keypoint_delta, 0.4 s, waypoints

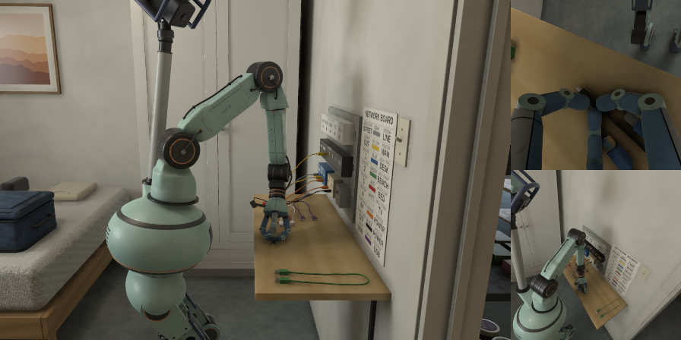R 69 539 1231, -8 83 -55, 12 55 83, 9, tips 0 -18 133, 10 3 133, -9 3 133. Base. Camera 1344, 0 23 97, 100 -1 0

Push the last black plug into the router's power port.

R500473500502505507499495492t500505498i492498495m506499495 B500500500
